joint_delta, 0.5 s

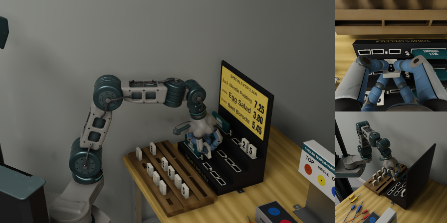R joints -15 71 13 89 -18 62 -47, 519 -286 143, 26 -12 -96, 96 17 24, 19, tips 0 -20 156, 20 0 156, 0 18 155, -18 0 155. Torso joints 537. Base. Camera -805 -851 1101, 76 42 -49, 49 -87 0

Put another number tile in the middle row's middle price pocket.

R613388624348482532520485t500505498i491500495m501493497r506499497 B500500500
